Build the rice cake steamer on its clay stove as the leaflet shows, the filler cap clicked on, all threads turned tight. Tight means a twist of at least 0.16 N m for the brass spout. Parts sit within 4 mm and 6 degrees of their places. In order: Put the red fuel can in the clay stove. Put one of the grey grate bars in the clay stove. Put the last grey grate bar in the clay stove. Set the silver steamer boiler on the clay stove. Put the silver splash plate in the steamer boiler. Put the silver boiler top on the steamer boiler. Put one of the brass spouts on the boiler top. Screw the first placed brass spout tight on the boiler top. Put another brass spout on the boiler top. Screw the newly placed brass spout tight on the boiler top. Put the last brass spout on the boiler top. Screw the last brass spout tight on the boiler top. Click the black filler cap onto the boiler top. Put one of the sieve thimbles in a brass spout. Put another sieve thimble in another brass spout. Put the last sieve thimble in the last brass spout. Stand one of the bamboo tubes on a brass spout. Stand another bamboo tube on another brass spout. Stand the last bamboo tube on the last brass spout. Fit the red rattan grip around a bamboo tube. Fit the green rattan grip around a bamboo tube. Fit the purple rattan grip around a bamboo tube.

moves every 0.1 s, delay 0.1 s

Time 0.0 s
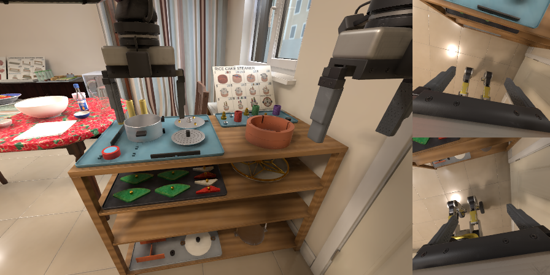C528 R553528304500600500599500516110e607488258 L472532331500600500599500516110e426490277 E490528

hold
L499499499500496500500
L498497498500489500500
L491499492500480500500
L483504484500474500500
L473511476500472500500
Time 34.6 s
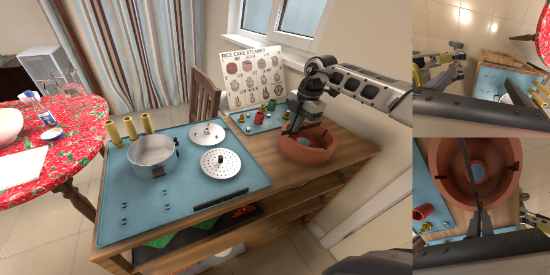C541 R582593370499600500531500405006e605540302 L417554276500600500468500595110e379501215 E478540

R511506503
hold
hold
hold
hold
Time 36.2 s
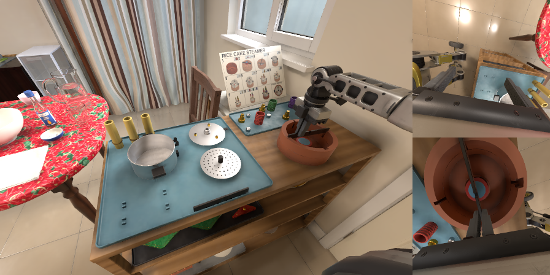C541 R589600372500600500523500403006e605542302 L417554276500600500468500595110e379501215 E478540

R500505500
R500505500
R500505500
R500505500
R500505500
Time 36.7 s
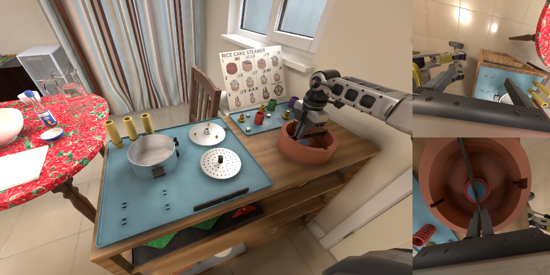C541 R589603372499600500523500403006e604543302 L417554276500600500468500595110e379501215 E478540

R500505500
R500505500
R500505500
R500505500
R500504500
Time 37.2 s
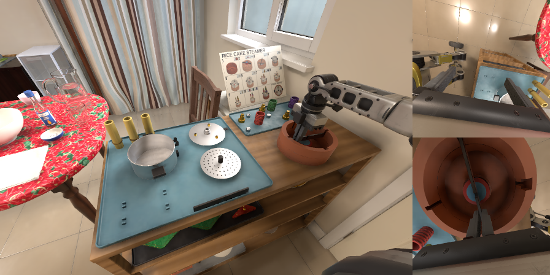C541 R589606372500600500523500403006e604544302 L417554276500600500468500595110e379501215 E478540

R499503500
hold
R500500500
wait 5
R499500500500500501540
R499500500500500501540
R499501500500500500539
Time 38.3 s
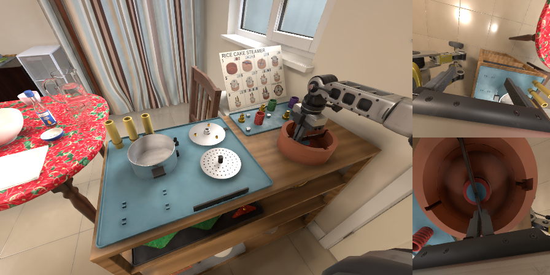C541 R589607372499600500523500403023e604544302 L417554276500600500468500595110e379501215 E478540

hold
R500500500
hold
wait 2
R500493500
R500480500
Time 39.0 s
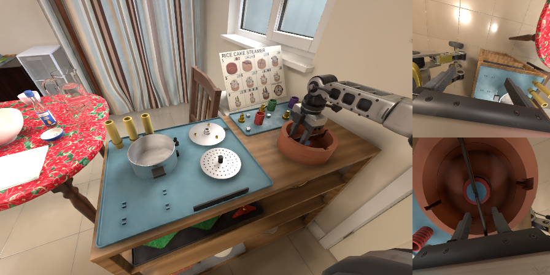C541 R589607372500600500523500403046e604544302 L417554276500600500468500595110e379501215 E478540

R496472497
R486471490500499500500
R473476480500498500500
R460485471500498500500
R452493465500498500500
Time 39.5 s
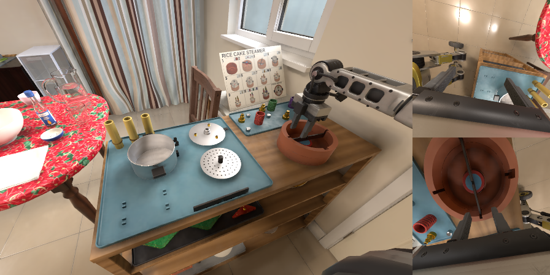C541 R581593366500600500525500403046e608540299 L417554276500600500468500595110e379501215 E478540

R449496463
R448496463499498501500
R448496463499498501500
R448496463499498501500
R448496463499498500500
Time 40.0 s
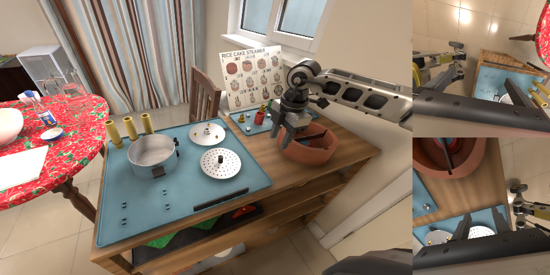C541 R553591347500600500528501404046e607541300 L417554276500600500468500595110e379501215 E478540

R448496463499498500500
R448495463500498500500e477506522
R449495463500498501500
R449495463499498501500
R450496463499498500500
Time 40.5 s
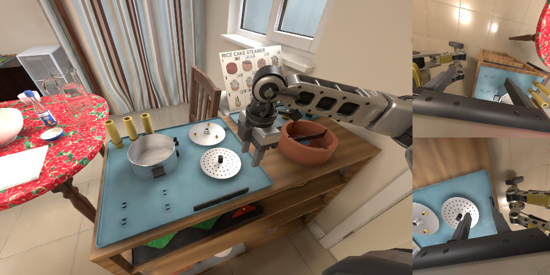C541 R528588329500600501531501405046e597544309 L417554276500600500468500595110e379501215 E478540

R450496465
R457497469500499500500e457499521
R468497477500498501500e469491515
R481498486
hold
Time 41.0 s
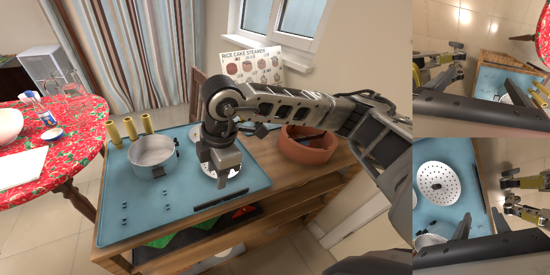C541 R505587312500600501534501406046e575546321 L417555276500600500468500595110e379501215 E478540

R498500499
hold
hold
R502513502500500500480
R504528504
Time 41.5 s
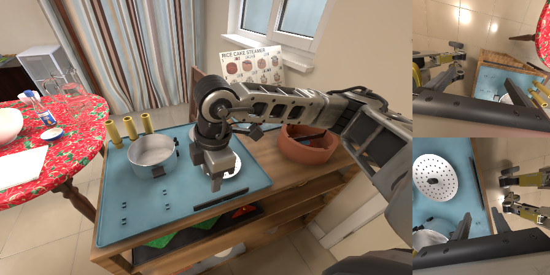C541 R503586311499600500535501406046e573545322 L417554276500600500468500595110e379501215 E478540

R507541505499500499500
R507546505
R506543504500499500500
R504536502
R502527501
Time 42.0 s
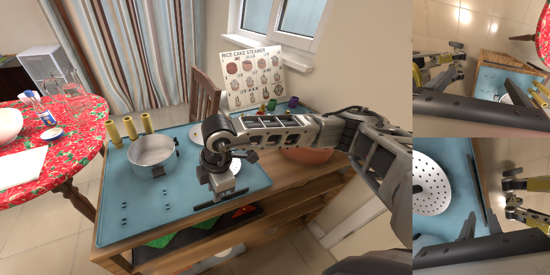C541 R506610313500600499536499407026e578555317 L417554276500600500468500595110e379501215 E478540

R501520501
R500511500
hold
R500500500
hold
R500500500500500500474
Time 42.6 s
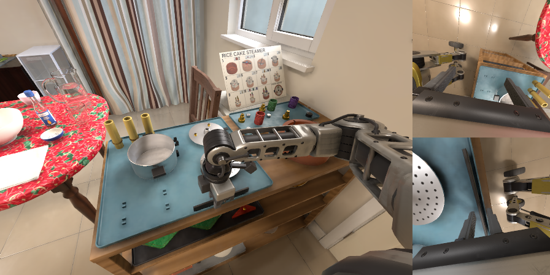C541 R506615313500600500536500407026e578558316 L417554276500600500468500595110e379501215 E478540

hold
hold
hold
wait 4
R500497500
R500486500
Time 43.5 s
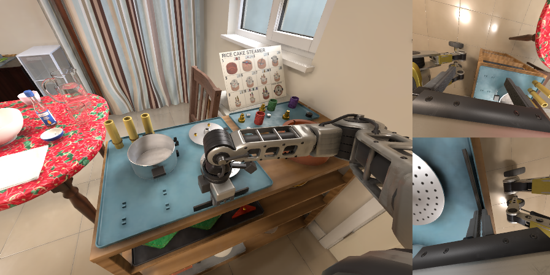C541 R506615313500600499536500407006e578557316 L417554276500600500468500595110e379501215 E478540

R501475502500502500500
R508472507500511499500
R518476513500520499500
R532482523500523500500
R544487533500521500500
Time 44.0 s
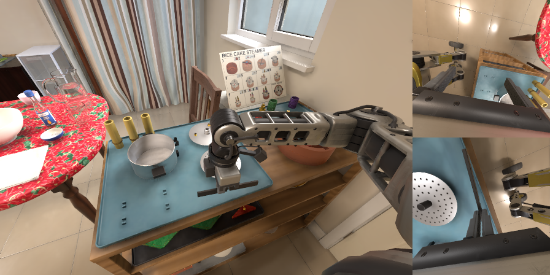C541 R511604317500600499517499401006e582553316 L417554276500600500468500595110e379501215 E478540

R550489537500521500500
R551490537500523499500
R551490537500524499500
R551491538500525499500
R550491538501526500500
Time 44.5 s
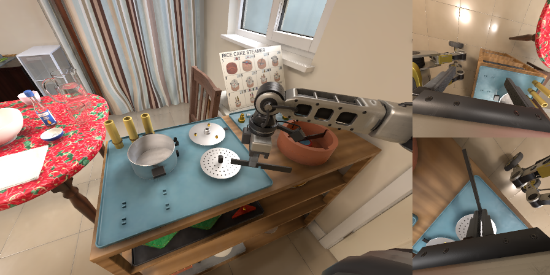C541 R538598337500600499474499403006e601544305 L417554276500600500468500595110e379501215 E478540

R550491537501526500500
R550490537500526499500
R551490538500526499500
R550490538501525499500e501493500
R551490537501525499500
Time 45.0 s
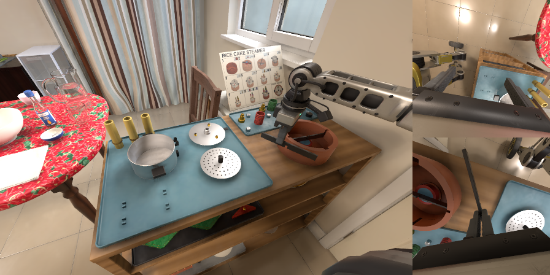C541 R566593357499600499432499427006e608540299 L417554276500600500468500595110e379501215 E478540

R550490537501525499500
R550492537500525499500
R547498536500525500500
R543504533501524499500
R529512522501516499500
